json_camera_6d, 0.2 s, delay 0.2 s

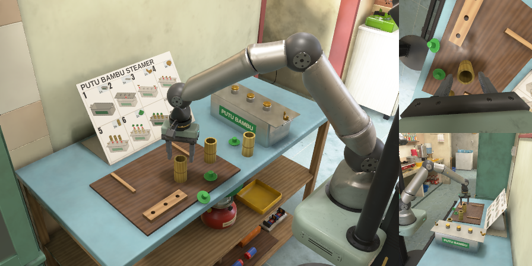R -61 76 1286, -2 83 56, -98 -12 15, 61. Camera 896, 2 -82 -57
{"arm": {"position": [-0.061, 0.076, 1.286], "rotation": [-0.192, 0.548, -0.814, -0.981, -0.124, 0.148], "gripper": 0.061}}

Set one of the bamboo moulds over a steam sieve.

{"arm": {"position": [-0.062, 0.095, 1.299], "rotation": [-0.192, 0.549, -0.814, -0.981, -0.124, 0.148], "gripper": 0.061}}
